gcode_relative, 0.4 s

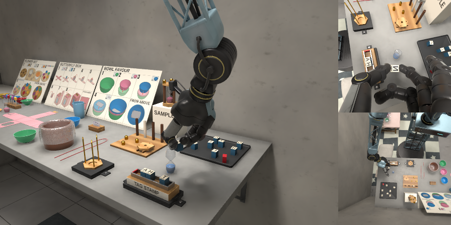R 583 -302 135, 12 49 -86, 99 -12 7, 17, tips 0 -21 176, 30 91 178, 0 20 179, -30 -25 119. Base. Camera 88 -767 423, 67 68 -29, 71 -70 -1

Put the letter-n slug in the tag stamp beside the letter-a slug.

G91 G1 X-73.6 Y48.1 Z-21.2 A-0.1 B-0.6 C12.9 S2.1
